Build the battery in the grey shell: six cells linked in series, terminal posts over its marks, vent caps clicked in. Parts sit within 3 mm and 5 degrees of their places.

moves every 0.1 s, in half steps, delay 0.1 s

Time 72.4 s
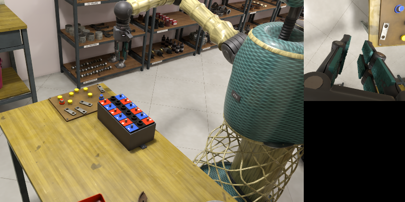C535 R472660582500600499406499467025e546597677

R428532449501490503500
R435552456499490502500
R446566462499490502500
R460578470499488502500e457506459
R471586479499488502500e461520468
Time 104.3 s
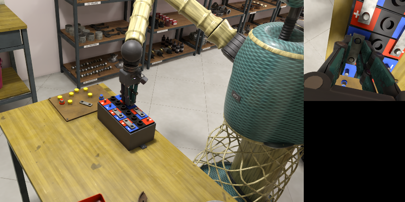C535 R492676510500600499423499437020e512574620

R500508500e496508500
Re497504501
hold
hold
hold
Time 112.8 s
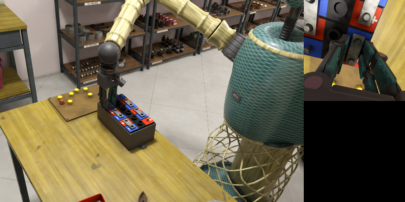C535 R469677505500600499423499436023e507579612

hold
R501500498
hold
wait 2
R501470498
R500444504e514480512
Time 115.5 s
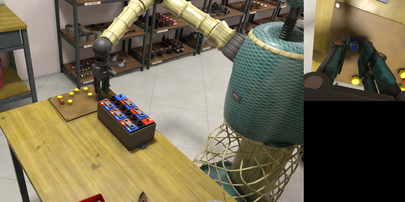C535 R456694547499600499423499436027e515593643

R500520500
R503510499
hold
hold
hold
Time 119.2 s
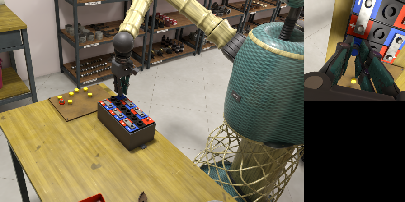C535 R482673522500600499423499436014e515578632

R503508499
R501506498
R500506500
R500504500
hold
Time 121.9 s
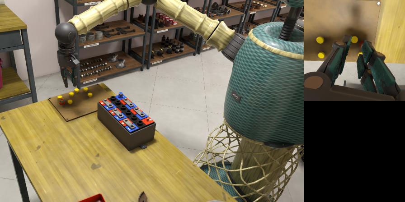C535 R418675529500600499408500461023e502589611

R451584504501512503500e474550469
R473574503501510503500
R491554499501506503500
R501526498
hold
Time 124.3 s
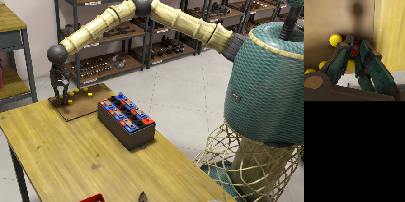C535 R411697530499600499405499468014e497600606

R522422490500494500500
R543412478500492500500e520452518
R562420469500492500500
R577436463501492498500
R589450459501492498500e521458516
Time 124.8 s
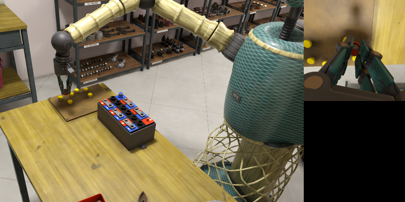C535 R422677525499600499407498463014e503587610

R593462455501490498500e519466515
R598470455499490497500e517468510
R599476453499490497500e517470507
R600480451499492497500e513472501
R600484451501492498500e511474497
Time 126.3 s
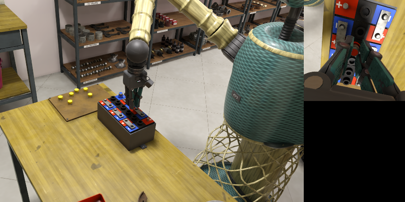C535 R505666487499600499421499439014e511564598

R565516468498494499500
R538520483499496497500
R515514495
R504506498
hold
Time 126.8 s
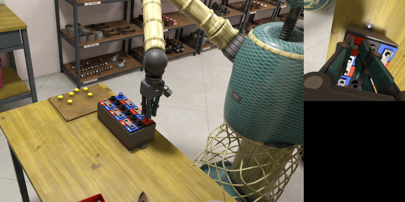C535 R515670482500600499423499436014e510563592

hold
hold
R500504500
R500508500
R500508500
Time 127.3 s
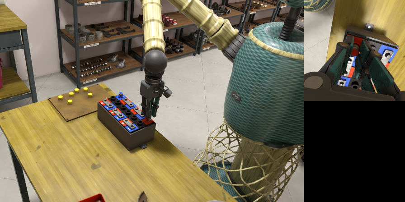C535 R515671482500600499423499436014e510564592

R500508500
R501508498
R501510498
R500510500
R500508500
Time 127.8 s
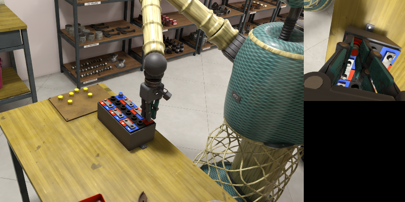C535 R515673482500600499423499436014e510564591

R500508500e495508501
R500508500
hold
hold
R500500500
hold
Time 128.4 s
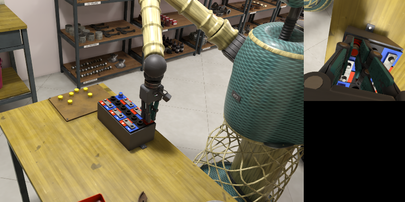C535 R515675482500600499423499436014e509565591

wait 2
R501500498500500500510
R501500498500500500508
hold
R500500500
hold
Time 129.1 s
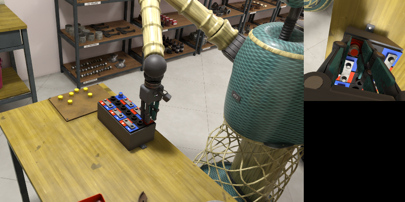C535 R515675482500600499423499436023e509565590

hold
R500470500
R496444502e516480521
R469444517e512492539
R436462535e505508551
R414480545e500518556
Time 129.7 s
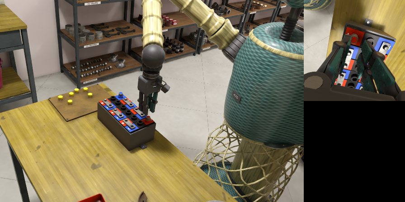C535 R508664486500600499423499436023e512564598

R407492548e498524552
R407498548e496526546
R407500548e498524540
R405502549e497524537
R407504548e495526532
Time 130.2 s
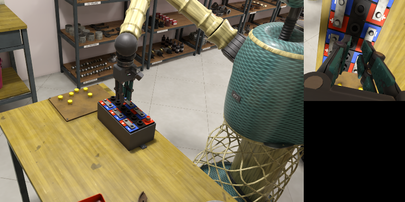C535 R479663501500600499423499436023e511571611

R408506546e494526527
R408508546e494524522
R407510548e494524518
R407514548e492526514
R407518548e491528511
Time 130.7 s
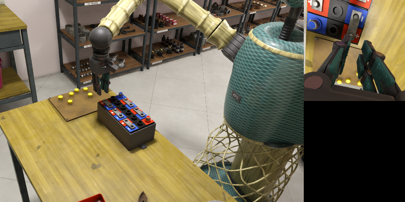C535 R456666513500600499423499436023e509578617

R411520546e488530505
R411528546
R412534544
R417544540
R423556537e480544491
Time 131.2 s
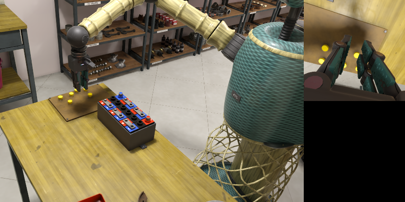C535 R432674525500600499423500437023e505587616

R439570529e478550490
R456578523e481544489
R475568511e485534489
R492548502
R501524498
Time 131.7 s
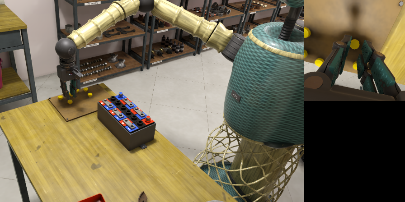C535 R421692531500600499423500437023e500597614

R501506498
hold
hold
R501510498500500500506
R501522498
R501524498
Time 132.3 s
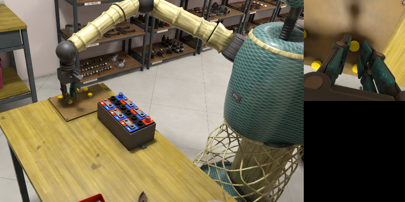C535 R421695531500600499423499437029e500599613

R501518498
hold
R502502501
hold
hold
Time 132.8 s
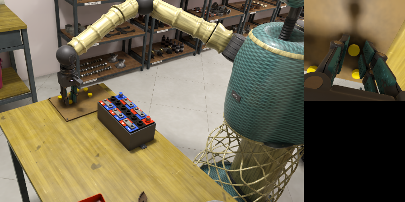C535 R421698531500600499423499437029e499599613

R501500498500500500471
hold
hold
hold
hold
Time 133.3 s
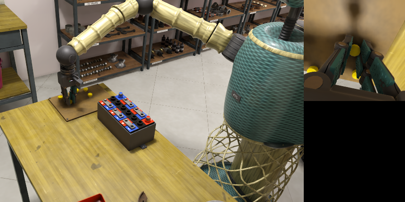C535 R421698531500600499423499437018e499599613

hold
R500476500
R503452499e507484508
R512428491e512474511
R524416482e516462509
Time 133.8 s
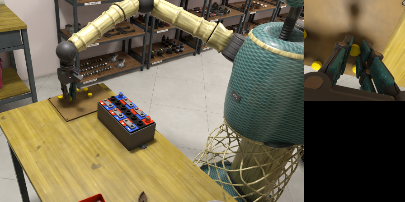C535 R422689531500600499423499437018e501596614

R543420469e516456505
R562434460e516458505
R574450453e515460502
R578462448e514464499
R582470446e509470492
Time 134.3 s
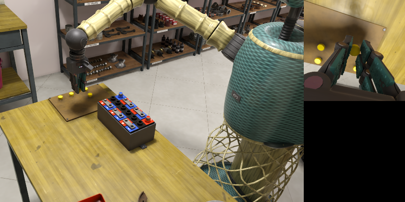C535 R438672520499600499423498437018e505584615

R583476444e509472489
R585482445e506474485
R585486445e506474482
R586490443e504476477
R586492443e503476474
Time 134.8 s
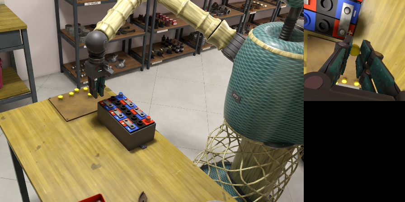C535 R462668505499600499423499437018e507577611

R586494443e503478471
R586494443e501478466
R586496443e501478462
R584498442e503476458
R586500443e503478455
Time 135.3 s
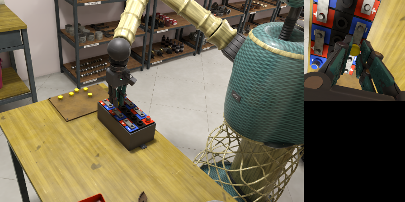C535 R485667489499600499423499436018e508570601

R585502445e502480453
R581506448e501482447
R575510451e500486449
R552516466e499494462
R529522482e497502477
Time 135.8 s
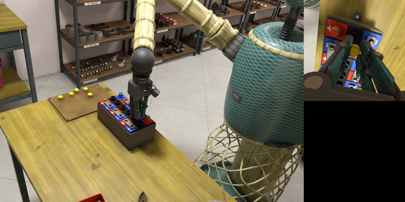C535 R505669476500600499423499436018e509565587

R510514494e496506491
hold
R500500500
hold
hold
hold
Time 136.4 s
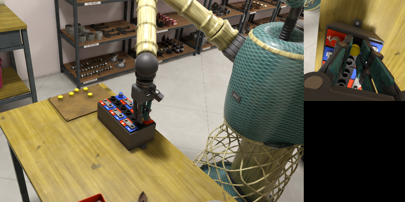C535 R507671476500600499423499436017e508566586

R500504500
R500508500
R500512500
R500514500
R501516498
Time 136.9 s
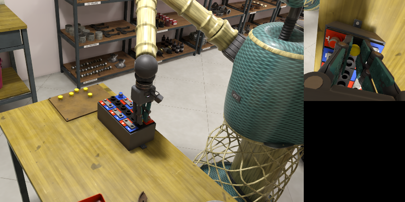C535 R507673476500600499423500436018e508567586

R501518498
R501524498e493512496
R500530500500500500500e490516497
R500532500
hold
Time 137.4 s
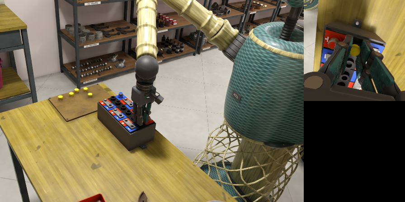C535 R507674476499600498423498437017e507567585

hold
R500536500
R500540500
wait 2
R501522498
R501506498
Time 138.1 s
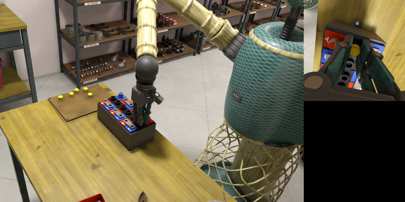C535 R507674476499600499423499436017e508567585

R501504498e497506501
hold
hold
R501500498
hold
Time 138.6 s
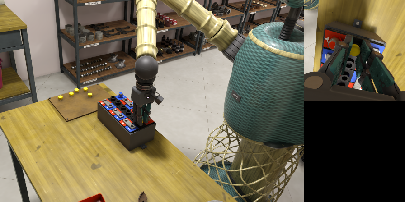C535 R507674476500600499423499436017e507567586

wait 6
R500500500500500500510
R500500500500500500508
hold
hold
hold
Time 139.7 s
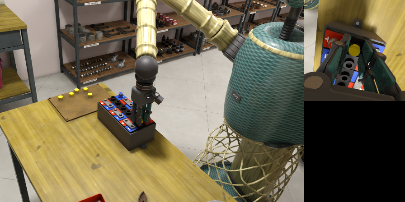C535 R507674476500600499423499436026e507567586

hold
R497472501
R490448506e511484520
R464448523e509494540
R434466543e504508553
R413480554e499516557
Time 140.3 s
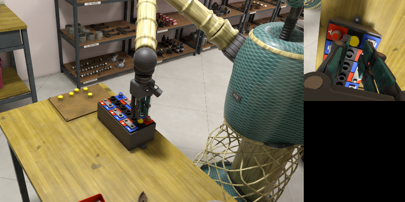C535 R499664481499600499423499436026e509566594

R412490556e497520554
R413496554e496524546
R412500553e498524543
R412502556e497524537
R412502556e497524533
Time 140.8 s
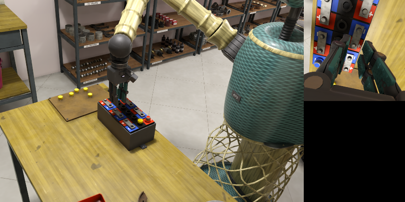C535 R477663494500600499423499436026e508572607

R413504554e497522529
R414506552500500500500e495524525
R413506554e493524519
R412510556e494524518
R413512554e493526512
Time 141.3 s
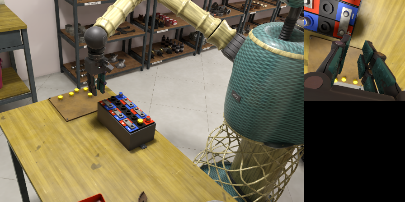C535 R450664511501600498423499436026e507579614

R414514552e491526508
R414518552e488528505
R414522552e488528500
R417530551e486532496
R420534551e485534494
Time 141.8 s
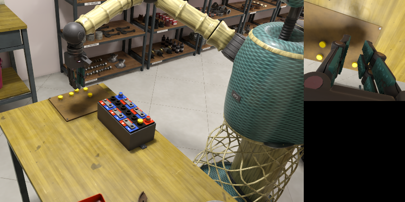C535 R428669524501600499423500436026e504587614

R422544547e483540490
R429554542
R441568535
R455576525
R476566514e485538489
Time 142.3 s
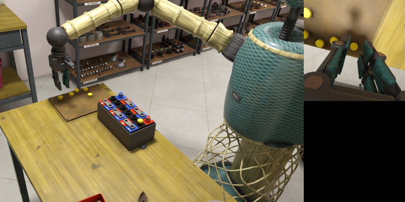C535 R409684537501600499423500437026e499599610

R491548504e492528498
R500524500
hold
R502498497
hold
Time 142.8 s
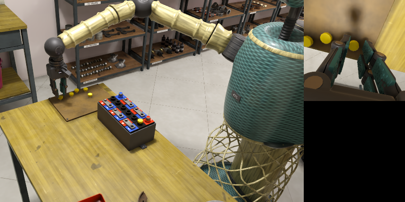C535 R407693538500600499423499437026e498602610

R501502498500500500503
R503512499
R504520500
R503522502
R502516501
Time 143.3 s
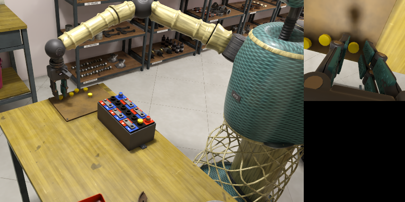C535 R407696538500600499423499437029e497604610

R501508498
hold
hold
hold
R500500500500500500471
hold
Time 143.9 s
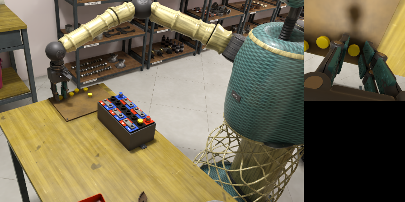C535 R407698538500600499423499437029e497604610

hold
hold
hold
hold
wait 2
R503474499
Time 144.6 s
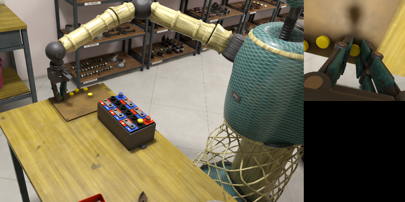C535 R407698538500600499423499437018e497604610

R505448496e508480509
R518422489e513468514
R534414481e517454514
R551418467e520450514
R567430460e518454513
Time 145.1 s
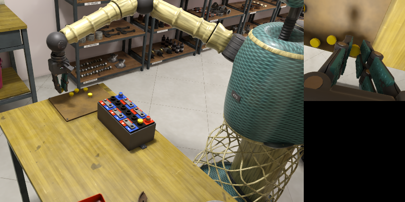C535 R412681535499600499423499437018e501594613

R578446453e520458514
R584456451e517462510
R587468449e517466507
R591472446e514468504
R592478445e512470500
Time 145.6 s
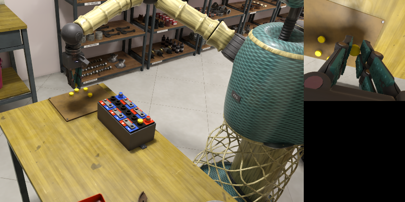C535 R437668521499600499423499437018e506583616

R592484445e508474493
R593488443e509474489
R593492443e506476485
R592492445e506476482
R594496446e504476477
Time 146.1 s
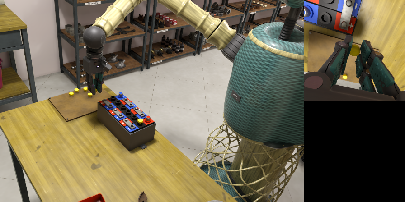C535 R459665507499600499423499436018e508576613

R593498443e503476471
R593498443500500500500e503476467
R595502444e501478462
R592504445e501480459
R588512447e498482455
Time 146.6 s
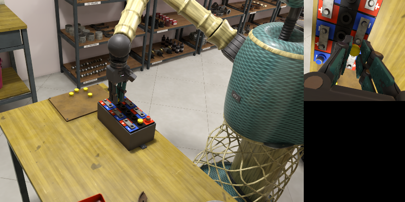C535 R485664492499600499423499436018e509569603

R580520454e497488454
R554528467
R528530484
R510520494
hold
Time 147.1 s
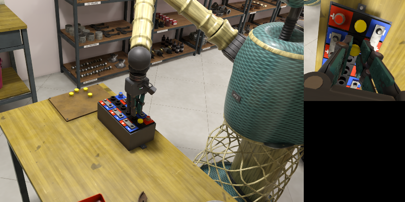C535 R500671484500600499423499436018e508568595

hold
hold
R498504499
R498508499
R500512500
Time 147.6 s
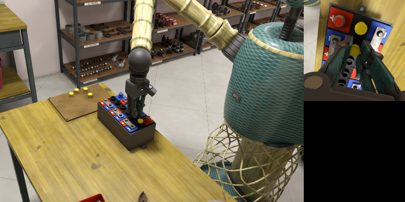C535 R500672483500600499423499436018e508568594

R500514500
R500514500
R500514500e494512499
R500520500
R500526500
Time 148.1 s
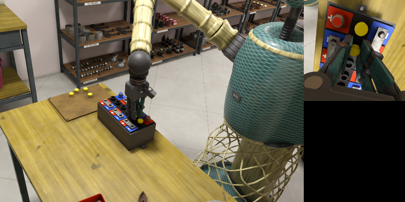C535 R500674484499600499423499436018e507569594

R500534500
R500538500
R500540500
R500536500
R500520500
